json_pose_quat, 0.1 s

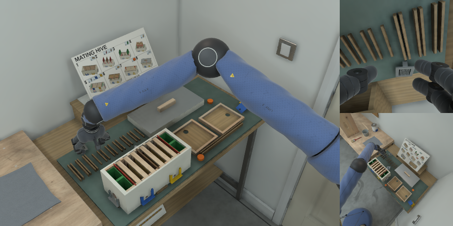R 642 -1054 122, 5 -39 -92, 100 -6 8, 53, tips 0 -40 176, 15 36 178, -15 36 178. Base. Camera 818 -18 1189, -36 -65 -66, -87 49 -1
{"arm": {"position": [0.642, -1.054, 0.122], "rotation": [0.163, 0.719, 0.666, -0.117], "gripper": 0.053, "thumb": [0.000, -0.040, 0.176], "index": [0.015, 0.036, 0.178], "middle": [-0.015, 0.036, 0.178]}, "base": [0.000, 0.000, 0.000]}

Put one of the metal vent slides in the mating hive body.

{"arm": {"position": [0.650, -1.076, 0.109], "rotation": [0.181, 0.726, 0.650, -0.132], "gripper": 0.055, "thumb": [0.000, -0.038, 0.176], "index": [0.015, 0.038, 0.178], "middle": [-0.015, 0.038, 0.178]}}
